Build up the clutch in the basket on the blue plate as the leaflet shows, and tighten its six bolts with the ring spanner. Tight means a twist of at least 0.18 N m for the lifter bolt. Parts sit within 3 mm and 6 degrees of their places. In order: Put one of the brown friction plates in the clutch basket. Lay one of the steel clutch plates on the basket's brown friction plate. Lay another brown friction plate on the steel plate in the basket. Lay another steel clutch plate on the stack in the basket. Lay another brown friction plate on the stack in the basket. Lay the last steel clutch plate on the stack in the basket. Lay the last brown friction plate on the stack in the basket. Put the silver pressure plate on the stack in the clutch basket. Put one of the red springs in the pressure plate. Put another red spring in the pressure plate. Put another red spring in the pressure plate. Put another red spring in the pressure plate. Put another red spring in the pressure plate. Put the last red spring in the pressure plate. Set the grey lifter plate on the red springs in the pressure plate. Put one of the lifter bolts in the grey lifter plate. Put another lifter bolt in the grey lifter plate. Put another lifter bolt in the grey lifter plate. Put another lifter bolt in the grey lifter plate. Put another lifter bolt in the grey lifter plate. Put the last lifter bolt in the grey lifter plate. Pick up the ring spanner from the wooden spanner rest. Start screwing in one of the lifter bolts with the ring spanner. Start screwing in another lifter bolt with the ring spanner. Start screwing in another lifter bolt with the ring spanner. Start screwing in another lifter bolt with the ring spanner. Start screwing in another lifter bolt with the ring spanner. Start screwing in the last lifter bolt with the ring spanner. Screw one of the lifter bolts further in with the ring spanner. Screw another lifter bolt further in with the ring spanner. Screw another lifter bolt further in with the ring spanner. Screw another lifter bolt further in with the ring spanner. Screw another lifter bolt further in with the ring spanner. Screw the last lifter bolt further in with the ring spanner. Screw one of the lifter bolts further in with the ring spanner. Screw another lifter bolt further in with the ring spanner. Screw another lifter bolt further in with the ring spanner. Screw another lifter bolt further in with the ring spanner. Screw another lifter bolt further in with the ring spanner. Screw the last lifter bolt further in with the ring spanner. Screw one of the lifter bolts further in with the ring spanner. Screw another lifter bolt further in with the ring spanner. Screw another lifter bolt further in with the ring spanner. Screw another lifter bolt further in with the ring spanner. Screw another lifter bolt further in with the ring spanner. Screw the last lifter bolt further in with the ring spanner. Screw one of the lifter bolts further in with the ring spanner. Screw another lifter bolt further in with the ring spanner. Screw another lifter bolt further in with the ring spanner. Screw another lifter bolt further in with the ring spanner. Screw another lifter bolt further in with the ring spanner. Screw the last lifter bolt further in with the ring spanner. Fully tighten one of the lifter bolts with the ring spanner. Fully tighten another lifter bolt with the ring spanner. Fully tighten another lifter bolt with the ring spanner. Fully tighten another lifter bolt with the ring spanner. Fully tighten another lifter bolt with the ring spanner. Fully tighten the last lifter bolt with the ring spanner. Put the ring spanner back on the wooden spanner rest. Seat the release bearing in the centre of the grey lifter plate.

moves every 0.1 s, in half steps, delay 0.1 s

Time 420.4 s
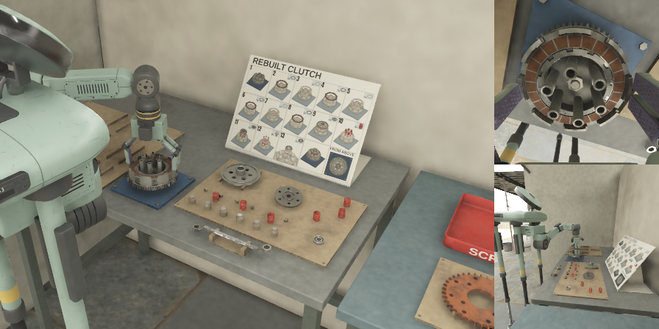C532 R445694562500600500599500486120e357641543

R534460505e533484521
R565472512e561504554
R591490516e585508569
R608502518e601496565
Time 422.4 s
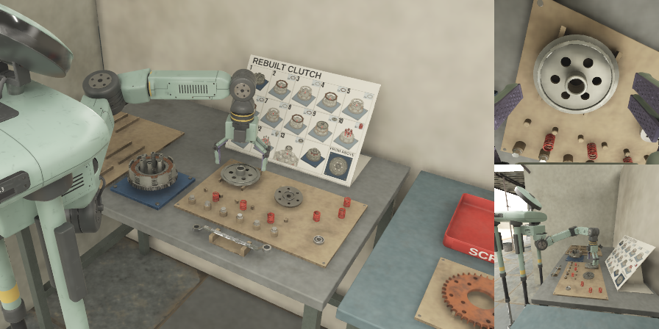C532 R506700573500600500599500486120e416646569

R499520498
R500530500
R498530501
R498526501
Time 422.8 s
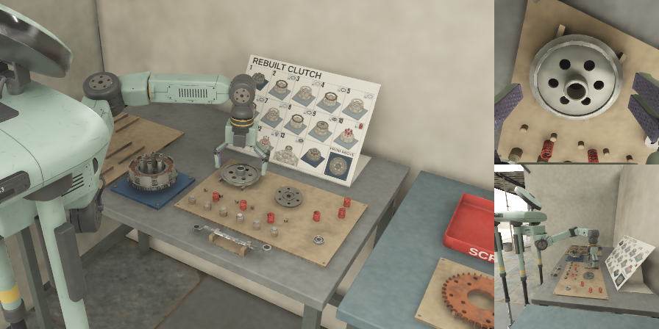C532 R506705573500600500599500486120e415647570

R500520500
R500512500
hold
hold
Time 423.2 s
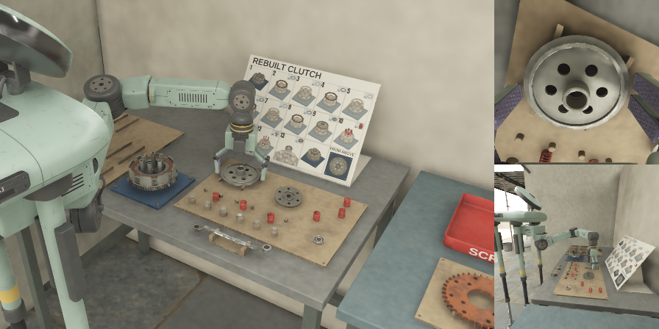C532 R505708573500600500599500486120e415649570

R500500500500500500487
hold
hold
hold
hold
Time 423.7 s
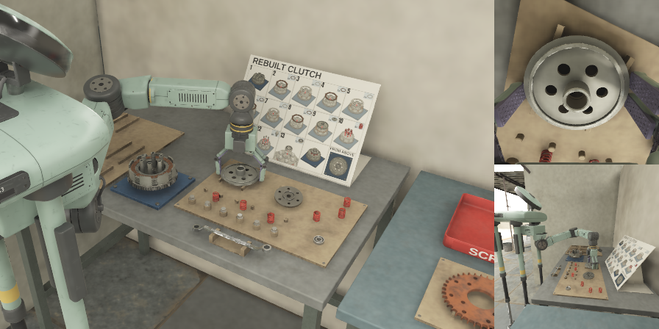C532 R505708573500600500599500486114e415649570

R500500500500500500493
R500500500500500500504
hold
R500498500
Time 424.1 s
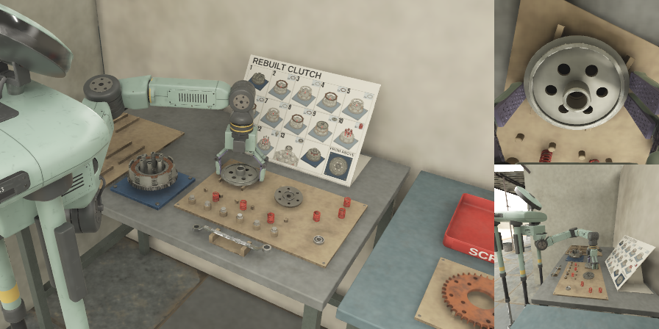C532 R505708573500600500599500486113e415649570

R500484500
R498468501
R490450498500502500500
R478440496500504500500
